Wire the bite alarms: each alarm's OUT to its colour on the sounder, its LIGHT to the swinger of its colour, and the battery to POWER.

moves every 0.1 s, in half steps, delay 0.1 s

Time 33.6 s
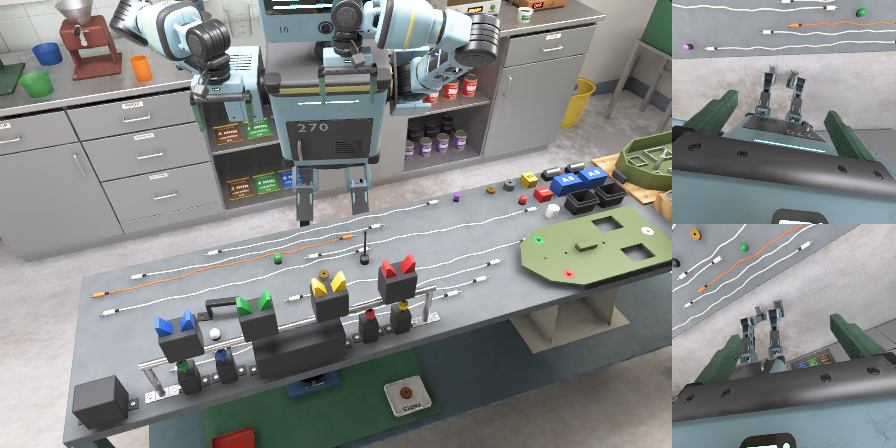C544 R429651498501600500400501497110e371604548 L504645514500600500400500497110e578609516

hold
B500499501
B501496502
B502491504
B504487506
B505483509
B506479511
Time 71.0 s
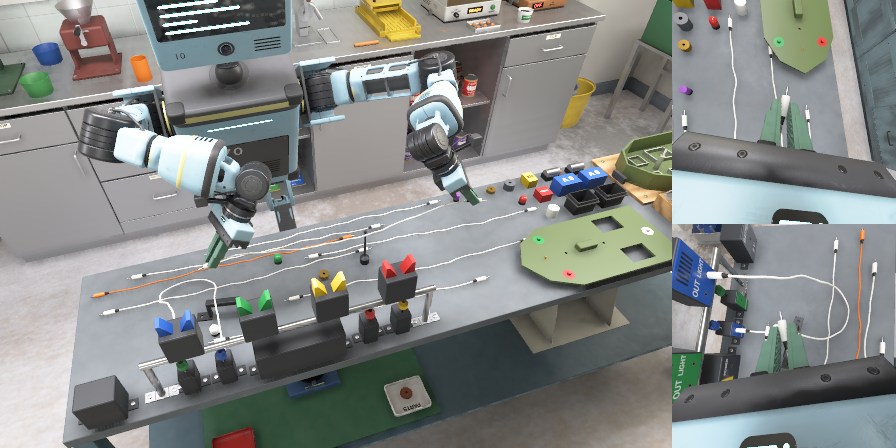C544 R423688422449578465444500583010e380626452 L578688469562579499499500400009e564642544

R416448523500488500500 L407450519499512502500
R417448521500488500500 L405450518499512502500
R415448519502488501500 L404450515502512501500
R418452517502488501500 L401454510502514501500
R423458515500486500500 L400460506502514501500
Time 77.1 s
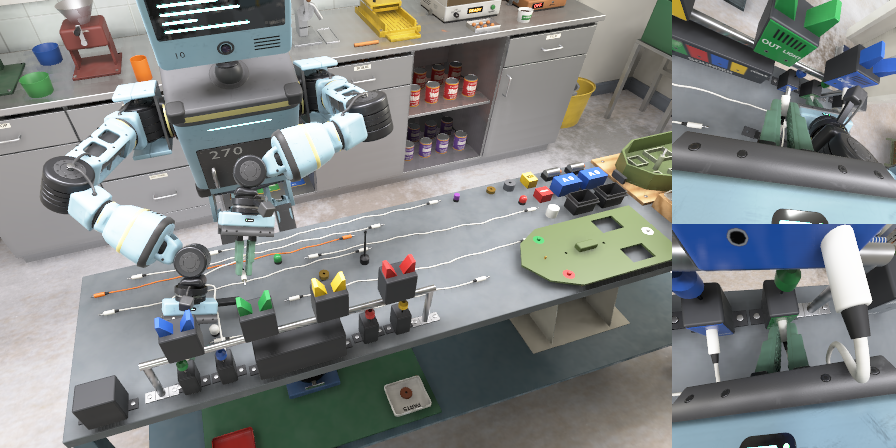C544 R412725383491575434410465473011e352651444 L446690412492574433410466473009e516640487

hold
hold
R501496504
R503482520
R504464537 L501502498
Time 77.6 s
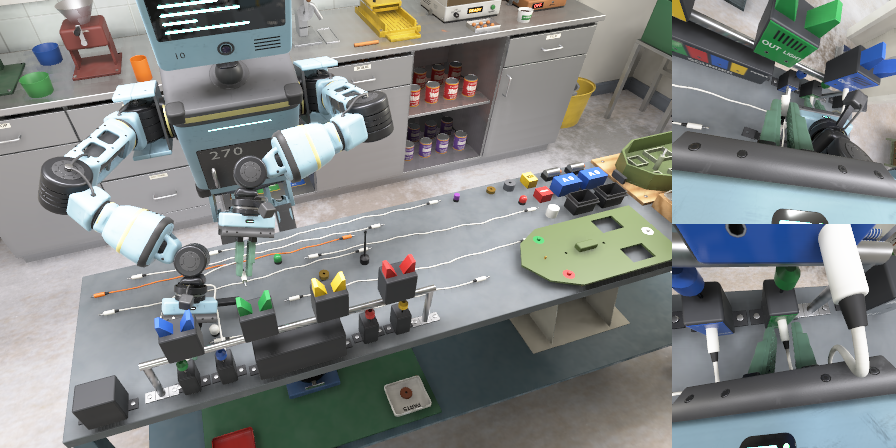C544 R412725384492574433410465473021e351651444 L446690412492574434410466473009e516640487

R503446555 L501502498
R504438566 L501502498
R504432570500502500500 L499502496
R501432569503506497500e487448517 L500506494
R490434562503512490500e478456519 L501510490
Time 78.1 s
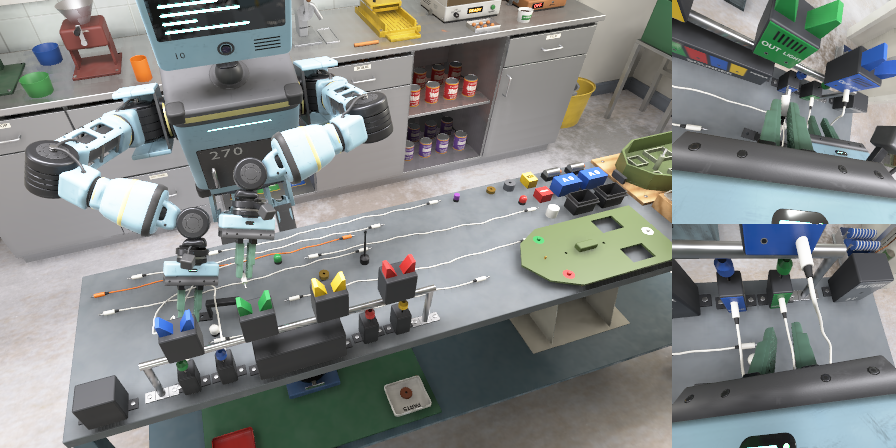C544 R413709400492573433410466474021e347642447 L446690411492574434410466473009e515640487

R481436551504520487500 L503512484
R472454531505524483500 L503516482
R468466516504526480503 L504518480
R467474507502528478500 L504518480
R467474505502528478500 L502516480
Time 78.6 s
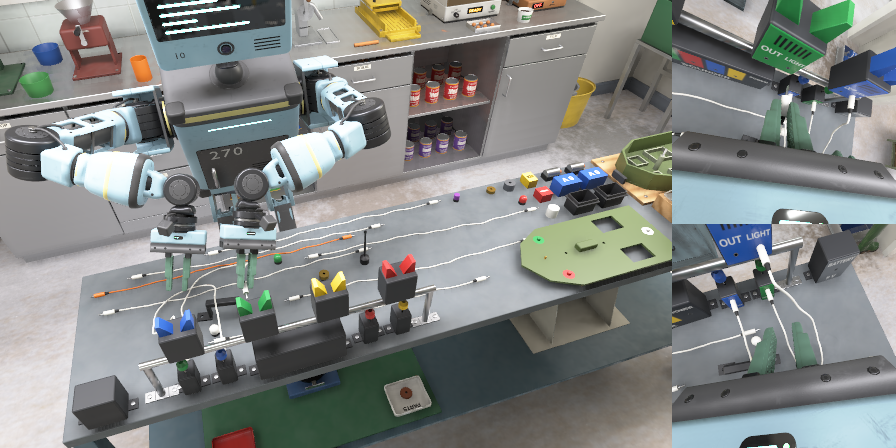C544 R407696409491577437402481491024e339635451 L446695406492574434410466473009e514643486

R467478505502526480500 L501514482
R470478504499524481500 L501514482
R477482501498520485500 L502512486
R483486501499514489500 L503510490
R491494502500508494500 L502504494
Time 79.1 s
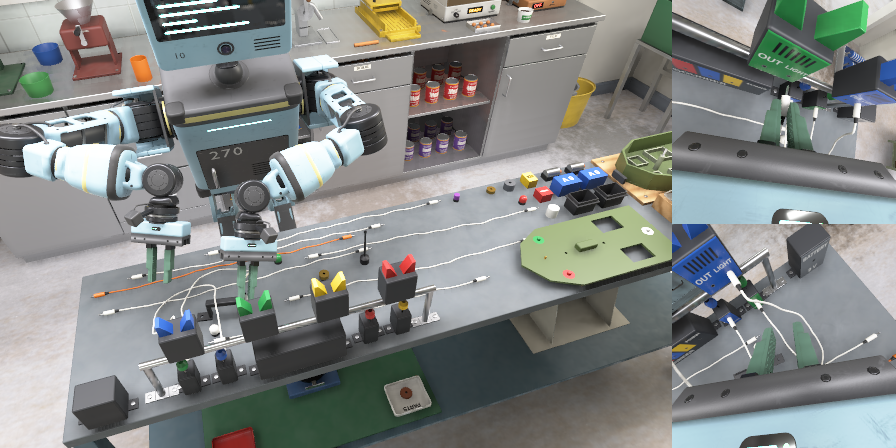C544 R399690410491579439401498513024e329635455 L447698402492574434410466473009e512646484

hold
L500500500
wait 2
L502500492
L504500487
L505502485
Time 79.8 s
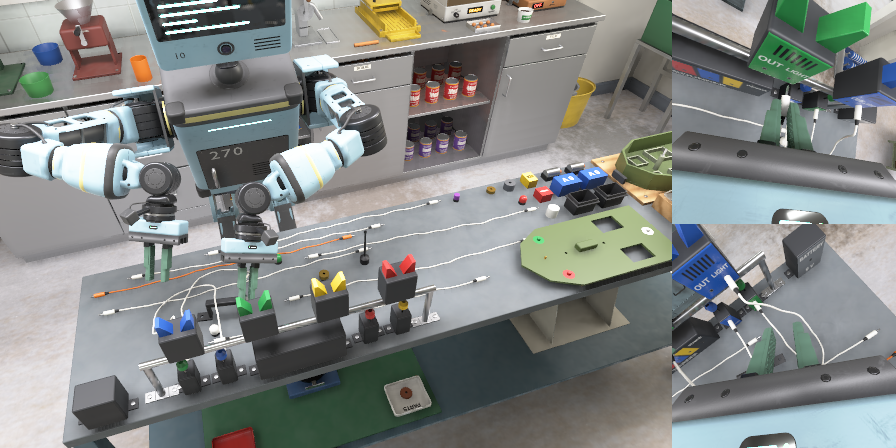C544 R399690411491579439401500515024e328635455 L447699401492574434410466473009e512647484

L504500487
L503500488
L503498488
hold
hold
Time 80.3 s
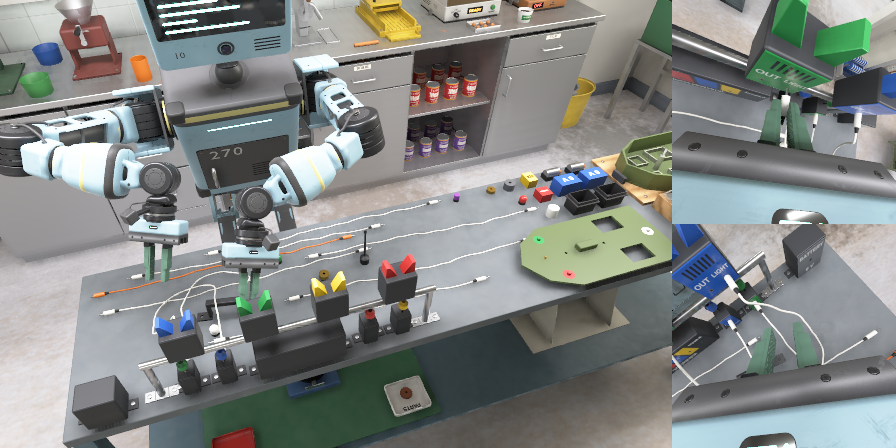C544 R399690411491579439401500515024e328635455 L448699398492574434410466473009e511648483

hold
L505500489
L507500483
L508500481
L511500478
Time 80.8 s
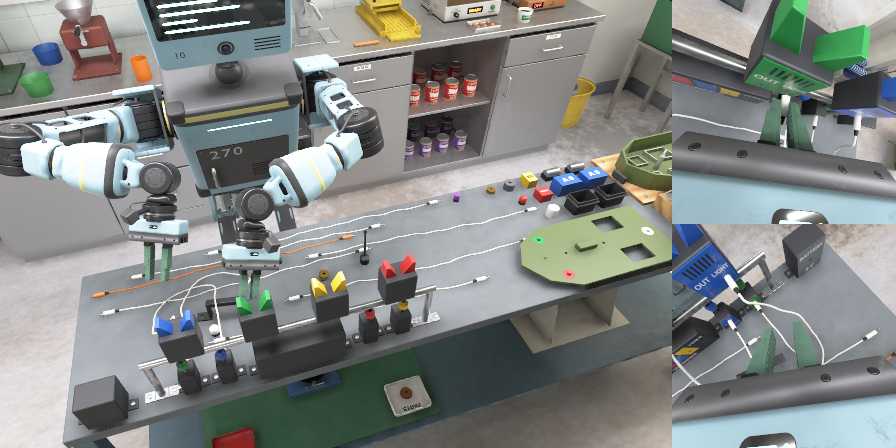C544 R399690411491579439401500515024e328635455 L448699397492575434410466473009e510648483

L512500474
L514500475
L513500477
hold
L513500477494498498500
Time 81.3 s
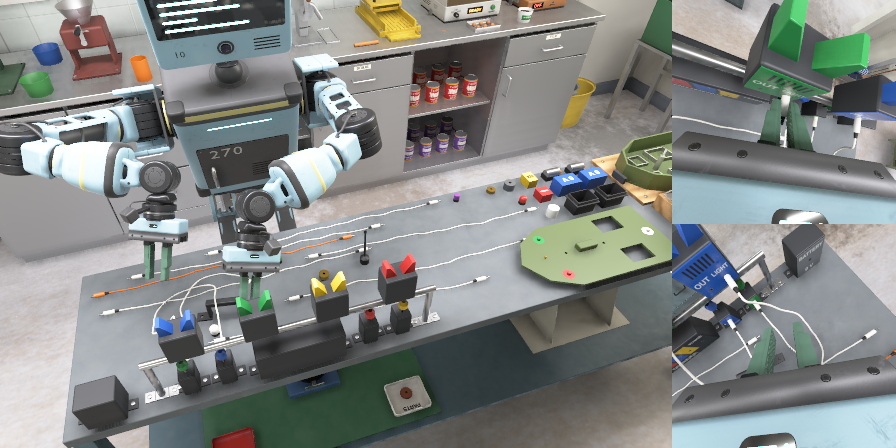C544 R398690411491579439401500515024e328635455 L449699395491576435410466473009e509649483

hold
L513500479
L508500488
L501500496494498498512
L500500500
hold
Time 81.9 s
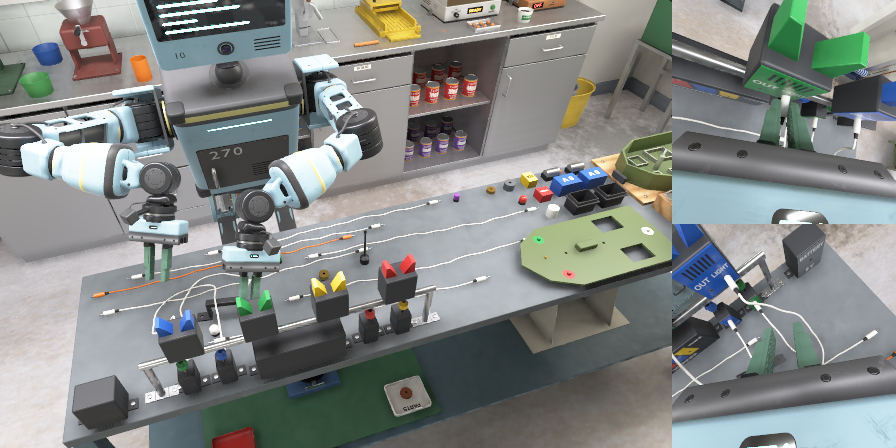C544 R399690410491579439401500515024e328635455 L449699395492575434410466473017e510648483

hold
R497500503 L501496504
R485500508500508500500 L501482523500498500500
R471500514500518500500 L504466549501496498500
R455502524500526500500 L513460577501490496500
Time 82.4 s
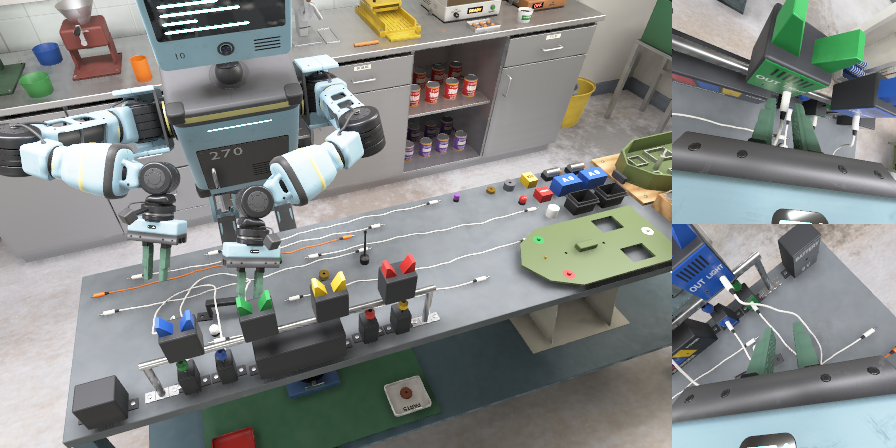C544 R396690412488579439402500519024e327635456 L449696399493574433410466472021e511647483

R447506532500530500500e482498511 L521466592501482496500
R445510532500530500500e484498512 L531482594504474495500
R449512531500528500500 L537500592507468492500
R452514530500526500500 L541512587507464490500e504468514
R455514526500524500500 L543518581507462490500
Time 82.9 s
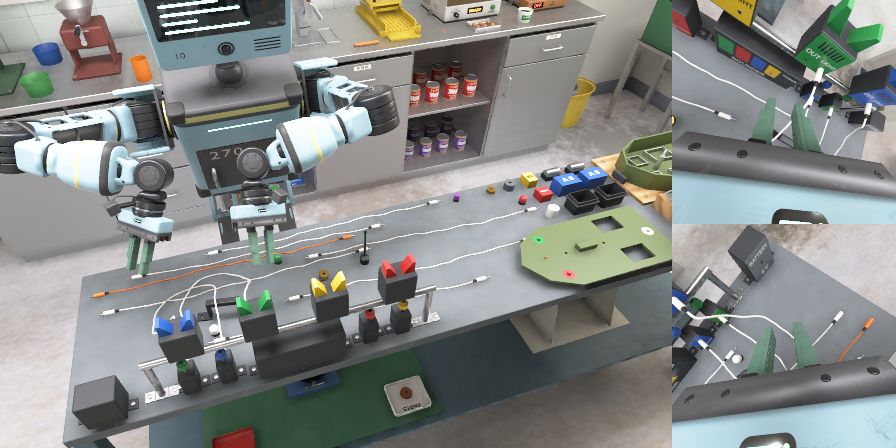C544 R383692420473579444410500543024e322636459 L456691422511576436416472453021e519637490

R457514527499524502500 L543520579507460490500
R459512527499522502500 L544520578507462492500
R459514527502522501500 L544520578509462492500
R459514527502522501500 L543520579510462493500
R457514527500522500500 L541520579510462493500
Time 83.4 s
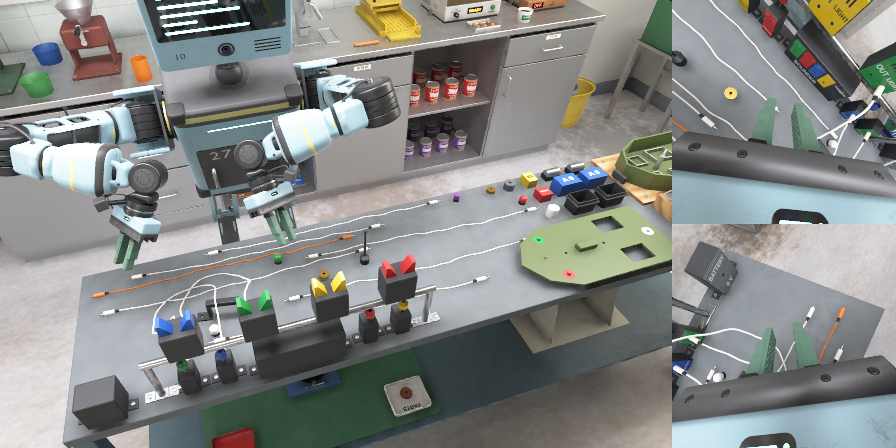C544 R371696427462579451421500562024e317639461 L468695443537577448436481426021e519633491

R457514527500522500500 L541520579510462495500e496484505
R459514527500524500500 L541522579510462495500e493474508
R459514527500524500500 L543520579510462495503e495472511
R459516527500522500500 L543522579512462495500e499474512
R457514525500522500500 L543520575511462497500e500472515
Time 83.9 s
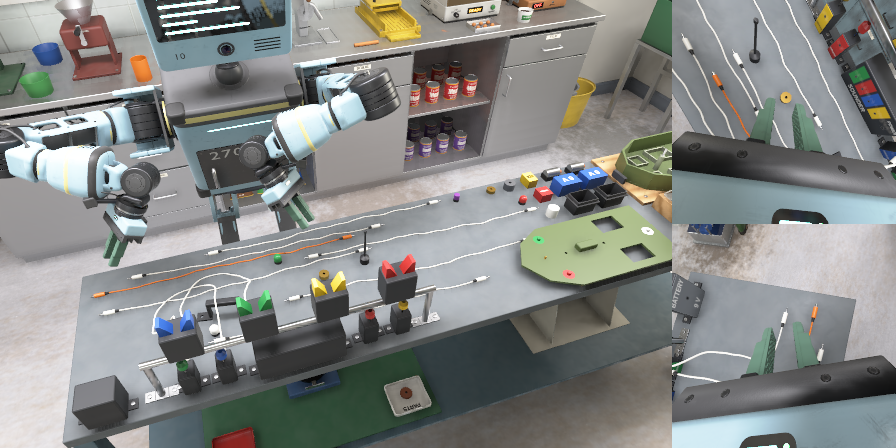C544 R361700433454579459434500575024e311642464 L478700462553578468461490409023e518628493

R460522524500522500500 L540528568511462499500e503488509
R463532520500524500500 L540538562509462498500
R467546513500524500500e493520504 L541550552509462498500
R471558508499524502500e497520497 L542562542506462500500
R474570503502522501500e505526491 L540572528504462501500
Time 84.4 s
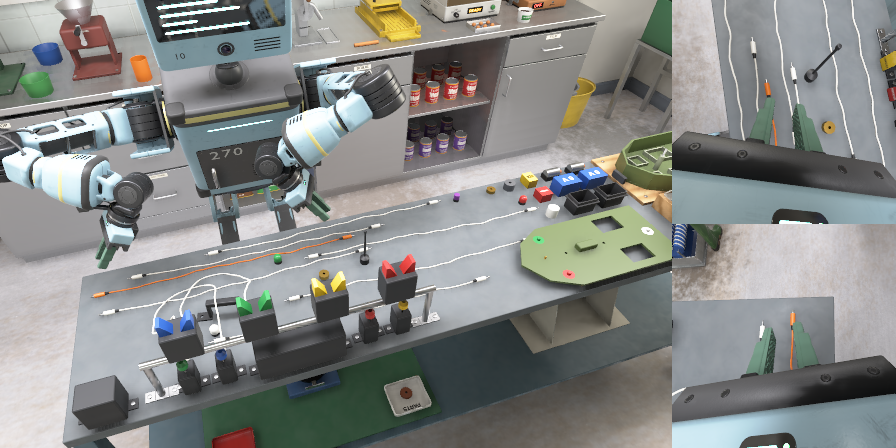C544 R350709439445579471454500589024e306647468 L490711481562579498498499400024e521628495

R477578500502522501500e504530487 L538578520502462501500
R480570498500518500500e507526490 L530572513500468500500e529560492
R486556498498514499500 L522556509500478500500
R494530498498508499500 L513530504500488500500
R498512501 L506512502500496500500
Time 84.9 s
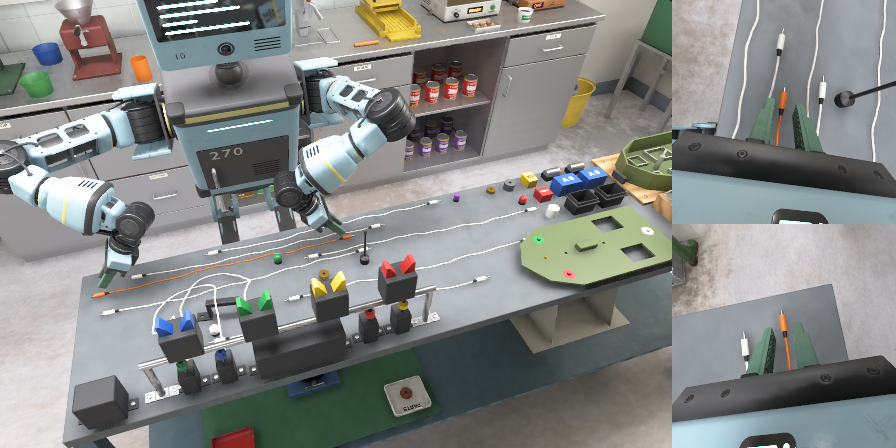C544 R345726439441578481469500595024e307654465 L498728486560579516526500403024e528642493

hold
hold
R490512493500500500496 L510512503500498500495
R481526486500502500494 L520526504500498500494
R483530489 L520530504500498500500
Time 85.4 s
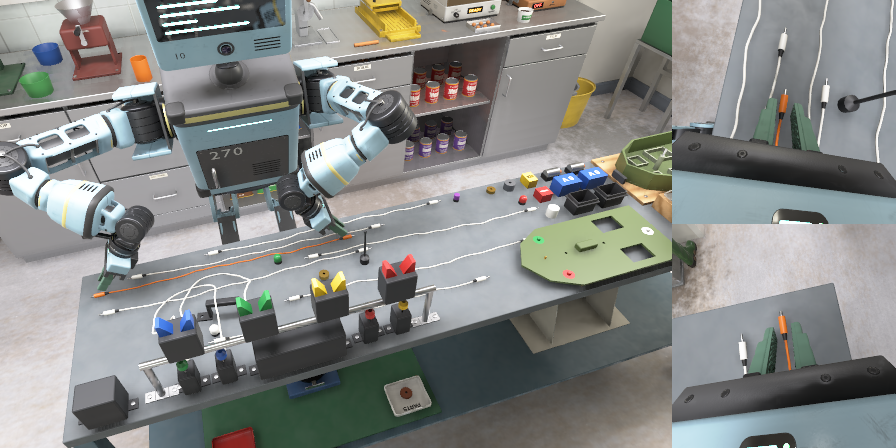C544 R343728438441578481470500595018e307655465 L500730486559579517527500404018e529644493

R490526493500502500500 L514526502
R494524498 L506524502
R498520499 L502522501
R500512500 L500512500
hold
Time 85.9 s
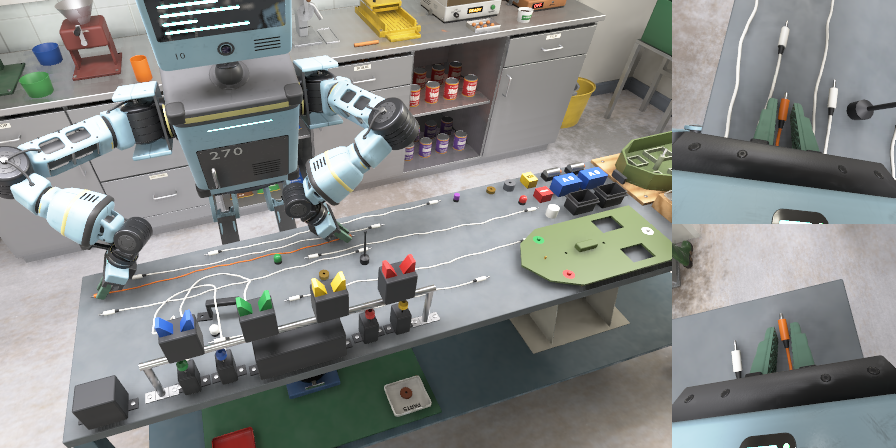C544 R341735437441578482471500596018e307658465 L502736487560578517528500404018e530648493

hold
hold
R499500498 L498504499
R497502497500500500482 L494502498499498502482
hold
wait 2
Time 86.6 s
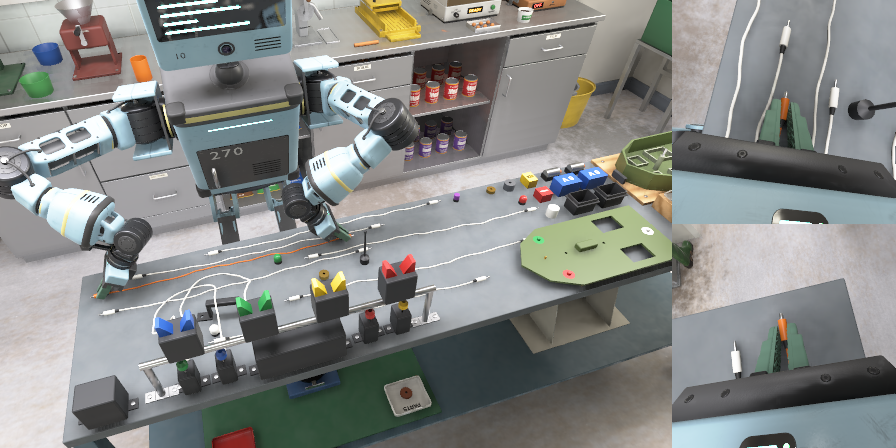C544 R341735436441578482471500596009e307658465 L502736487559578518529500404010e530648492

R500498500 L499496498499502502500
R500472500500496500500 L499470498499506502500
R502440499500490500500 L496438499500512500500
R506414502500484500500e478468525 L496410501498516499500
R506400500500480500500 L494396500500518500500
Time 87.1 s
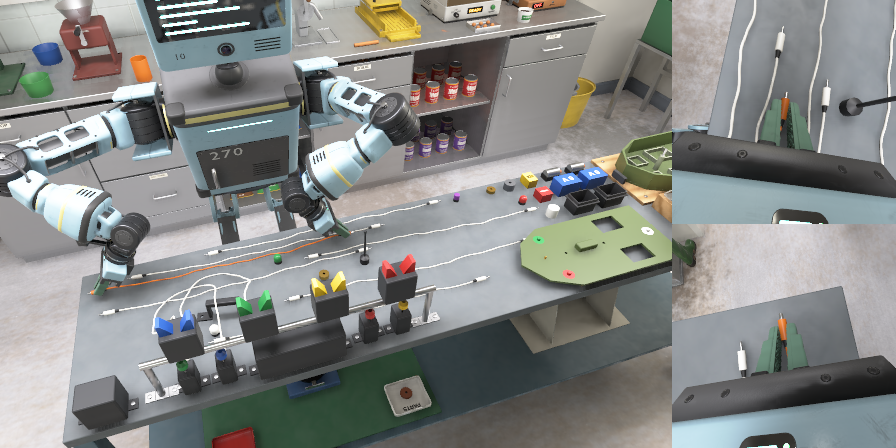C544 R341731436441578481469500595009e304656467 L501732486559579516526500403009e531644494

R507394496500478500500 L486392492501520498500
R505398489502476501500 L476396483501522498500e485430523
R502410480502474501500 L462406468501526498500e469438512
R502420471500472500500 L447416453502530501500e458452500
R501432463499468502500 L434430441502532501500e448468487
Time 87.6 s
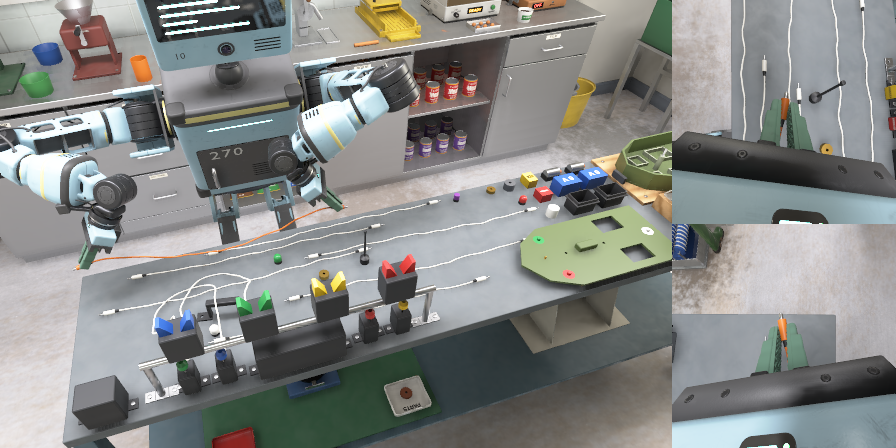C544 R342702434447579468448500586009e298649476 L496703482561579502504499400009e529626500

R500442458499468502500 L427442435500532500500e441476481
R500450456500468500500 L424450432498532499500e437480479
R502448457498468499500e490508514 L424446432498534499500
R502448459500468500500e488510513 L424448434500534500500
R500450456500466500500e492500514 L424450432500534500500
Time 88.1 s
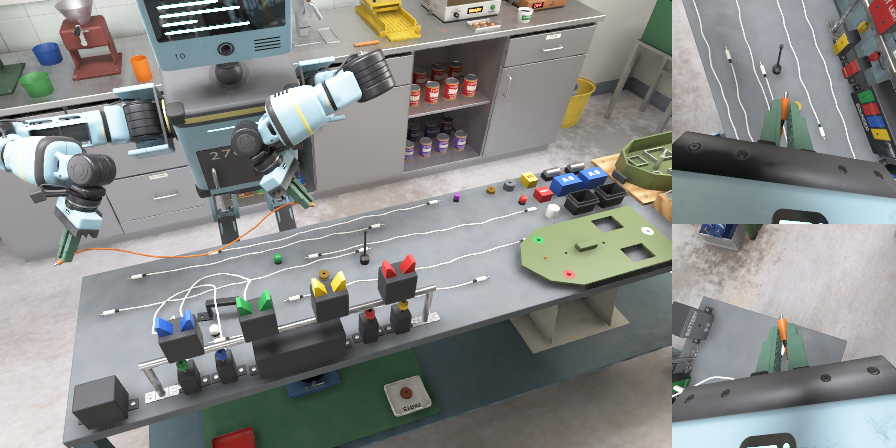C544 R343686424459579454426500567009e295648481 L477686465560579484474500403009e513619496

R505456454500464500500e493502510 L427458429496534501500
R511468457500464500500e494510505 L435470431493536502500
R518488459500464500500e498508501 L446490434493538504500
R525504459498464499500 L462508439490538507500
R530524463498464499500 L477530443486536511500
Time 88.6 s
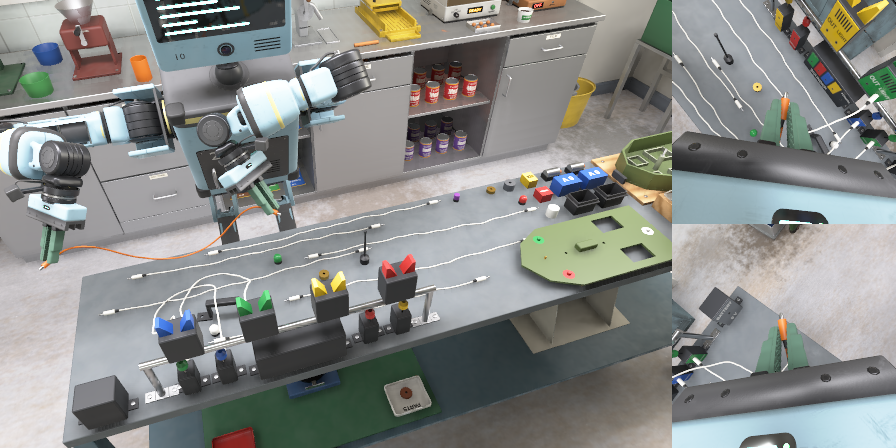C544 R344676414474579445410500543009e294650483 L460677448552579466448498415009e501618493

R535540466500464500500 L487546450486534513500
R538550470500466500500 L495556455486534513500
R540554472500468500500 L498560456485534514500
R540554472500466500500 L500562456487534517500
R540556470498466499500 L500564456489532517500
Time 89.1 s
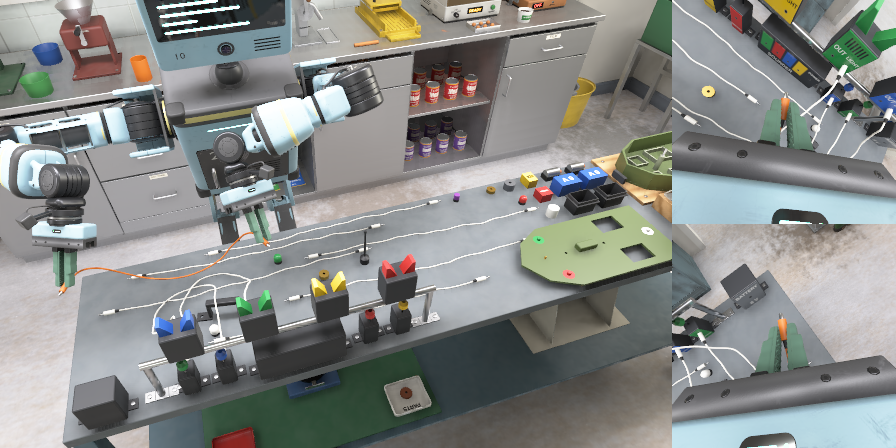C544 R354687403494579439400500509009e294652481 L455689433526577442423481439009e510626491

R540564464498468499500 L498570449491532516500
R540572457500470500500 L496576443491532516500
R534578448500474500500e525502464 L494580434492526512500
R530584442501480498500 L492582429495520509500
R524584440501486498500 L490580428499514504500e476558476
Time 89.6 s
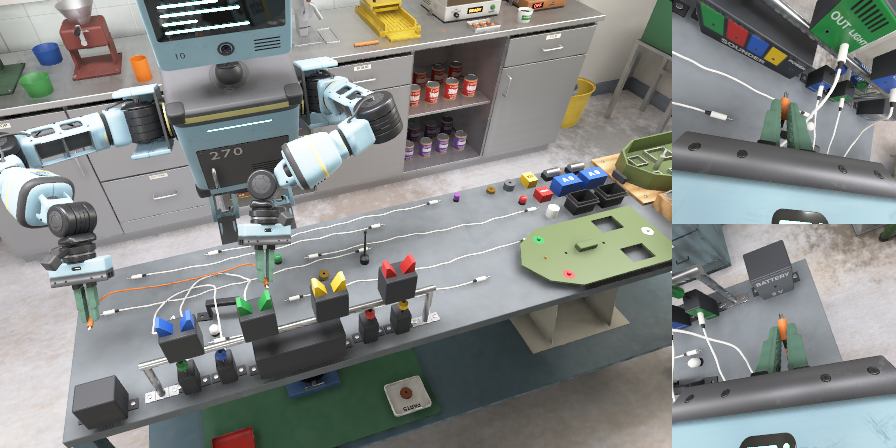C544 R365705392512578439402499480009e298654475 L454708419497573432413465465009e521643488

R518584441500490500500 L489576430499508502500e464556475
R513568450 L490562441500506500500e464546479
R510546465500498500500 L494544457e471536485
R505524483500498500500 L498522479e485518494
L500506494e496506499
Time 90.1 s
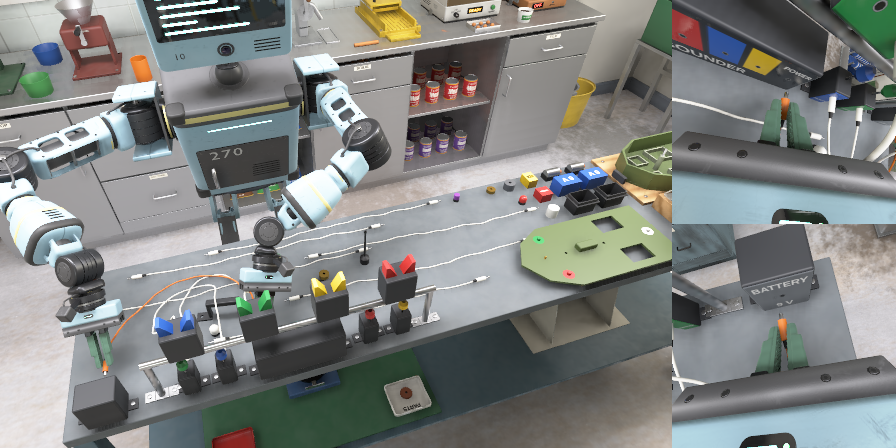C544 R369723379517579441404500472009e308658464 L452725403490573432411463473009e513657483

L500500500
hold
L501500498
L503500490
L505500483502502501500
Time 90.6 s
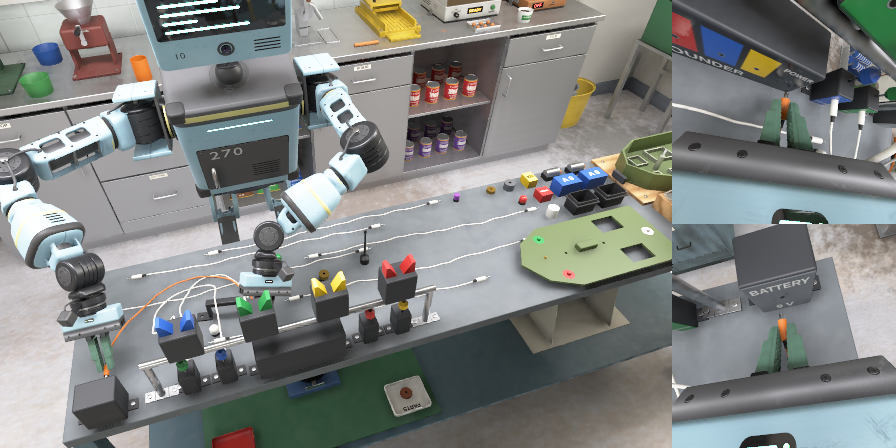C544 R370725378518579441404500471009e309658463 L452727401490573432411463473009e513657483

L505500483
L505500485
L506500485
L506498485
L508498488
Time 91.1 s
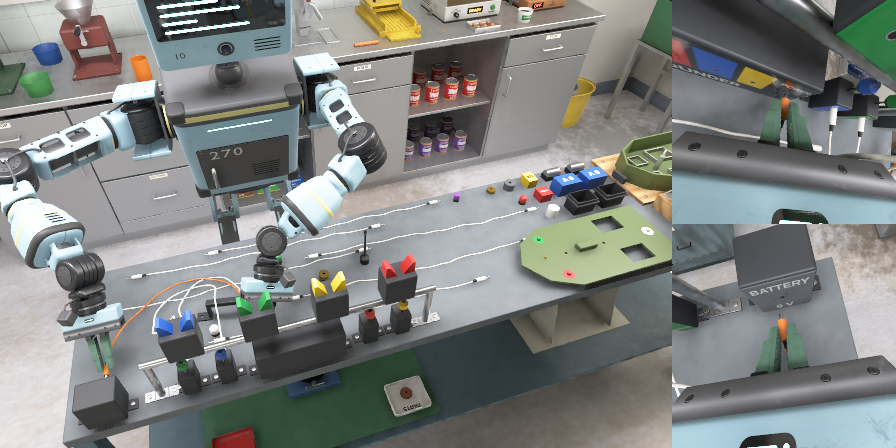C544 R370725378518579441404500471009e309658463 L452727398489573433411463474009e511658482

hold
hold
R501502498 L506498487
L507498483
L508498481
L510498480
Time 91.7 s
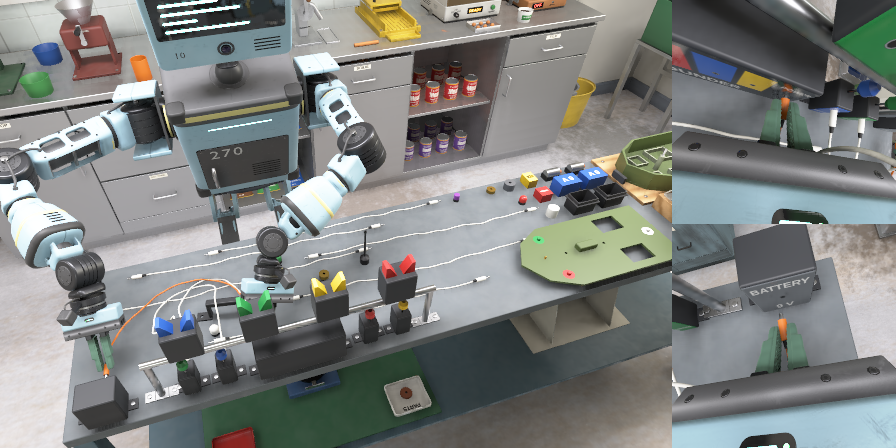C544 R370725378518578440404500471009e309658463 L453727397489574434411463474009e511658482

L511498478
L512498481
L512498481
hold
hold
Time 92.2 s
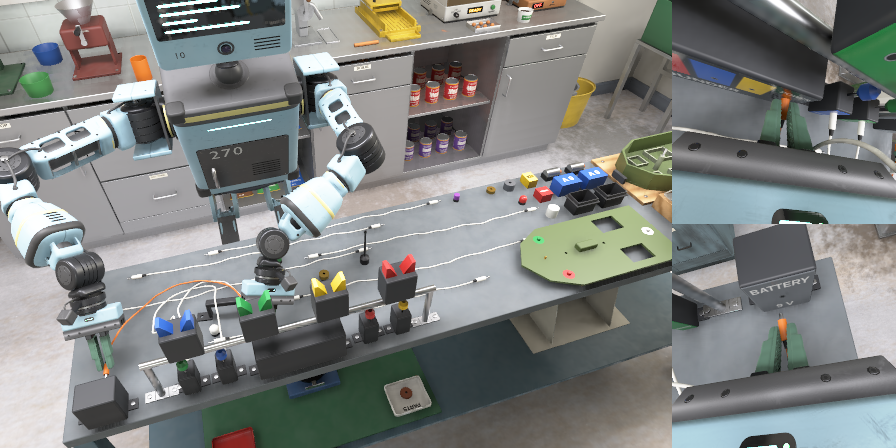C544 R370725378518578440404500471009e309658463 L453727396489574434411463474009e510659482

L505498489
L501500498496496501512
L500500500
hold
L502498501500500500500
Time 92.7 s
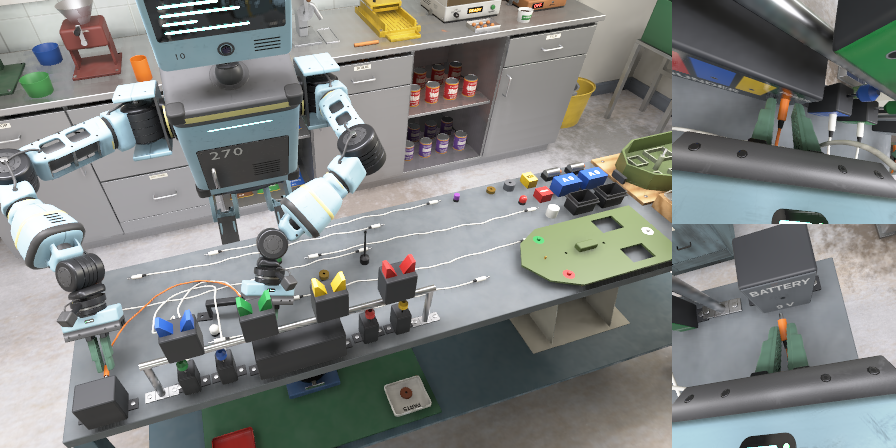C544 R370725378518579441404500471009e309658463 L453727396490573433411463473021e511659482

R501500498 L501496502
R499500489 L503484518
R495498482 L504466537
R497498480 L505448554e534448518
R501500484 L506442566e539442524
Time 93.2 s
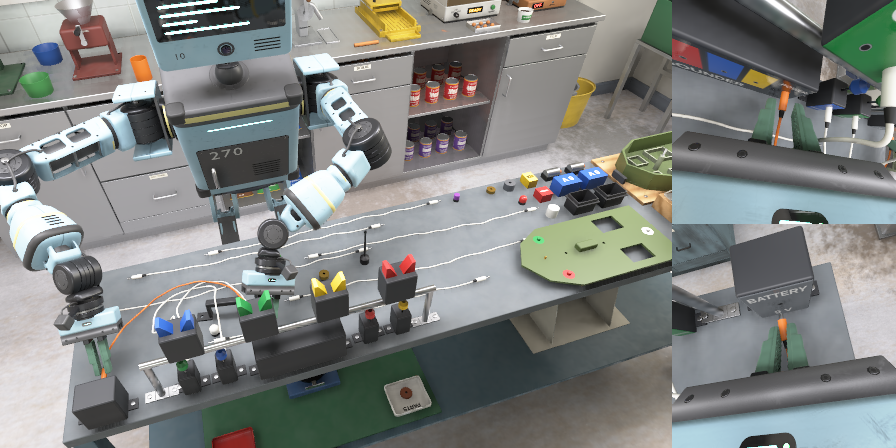C544 R369725375518579441404500471009e310658462 L454722401490573432411463473021e514656483

R503500484 L506438571e538450526
R503500484 L504436570e539450530
R505500483 L504440564
R505500485 L503452553
R504500487 L504474530
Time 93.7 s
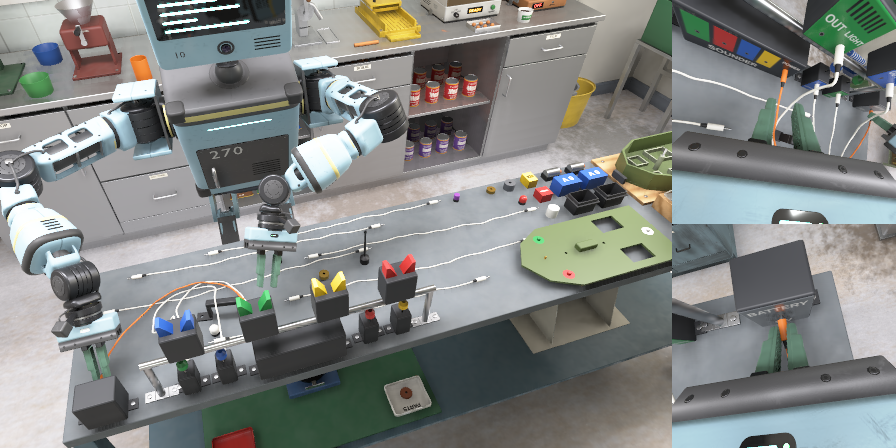C544 R370725372517579441404500471009e313658460 L455705419489573432411462473021e524642491

hold
hold
hold
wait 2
L499502496
hold
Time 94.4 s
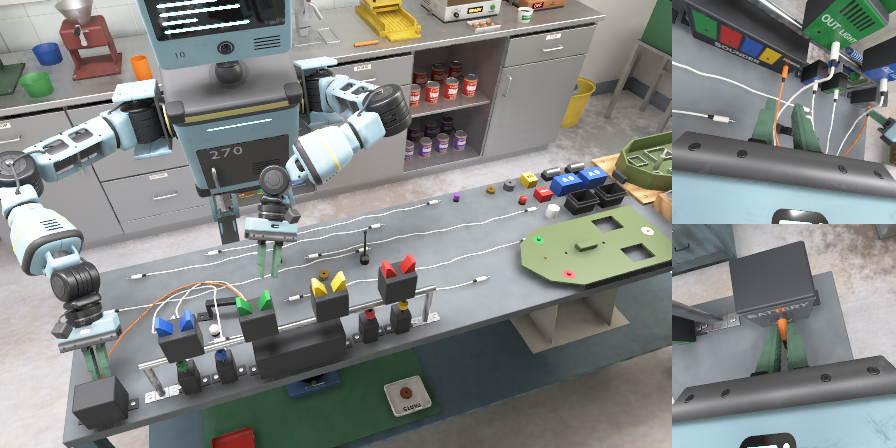C544 R370725371517579442404500471009e313658460 L455703422490573432411463473021e526639492

L501502496
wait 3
R505498485
R506498481
R506498479
R505498483
